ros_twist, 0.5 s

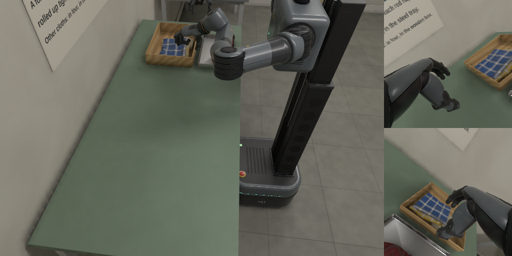R 460 -367 257, 5 7 -100, 100 4 6, 69, tips 17 3 123, 27 89 124, 6 89 124, -13 40 67. L 499 -43 248, 14 -18 -97, -96 22 -18, 70, tips 17 -3 123, 28 -90 125, 6 -90 124, -13 -40 66. Base. Camera 391 1151 963, 5 -68 -73, -100 -8 1

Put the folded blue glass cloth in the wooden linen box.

right_twist: {linear: {x: -0.036, y: 0.033, z: 0.017}, angular: {x: -0.07, y: 0.10, z: 0.00}}
right_gripper: {position: 0.069}
right_thumb: {thumb_x: 0.000, thumb_y: 0.000, thumb_z: 0.000}
right_index: {index_x: 0.000, index_y: 0.000, index_z: 0.000}
right_middle: {middle_x: 0.000, middle_y: 0.000, middle_z: 0.000}
right_ring: {ring_x: 0.000, ring_y: 0.000, ring_z: 0.000}
left_twist: {linear: {x: -0.028, y: 0.144, z: 0.001}, angular: {x: -0.01, y: 0.07, z: -0.04}}
left_gripper: {position: 0.070}
left_thumb: {thumb_x: 0.000, thumb_y: 0.000, thumb_z: 0.000}
left_index: {index_x: 0.000, index_y: 0.000, index_z: 0.000}
left_middle: {middle_x: 0.000, middle_y: 0.000, middle_z: 0.000}
left_ring: {ring_x: 0.000, ring_y: 0.000, ring_z: 0.000}
cmd_vel: {linear: {x: 0.000, y: 0.000}, angular: {z: 0.000}}
